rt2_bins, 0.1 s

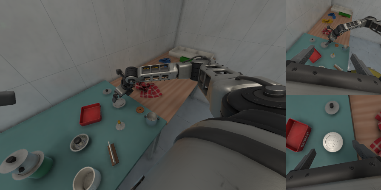R 520 -216 93, 47 15 -87, 27 -96 -2, 110. L 369 68 409, 28 -80 -54, -95 -31 -3, 110. Base. Camera 104 -52 510, 56 -45 -70, -63 -78 0

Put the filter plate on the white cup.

0 127 128 125 127 129 129 0 128 128 128 128 128 128 0 128 128 128
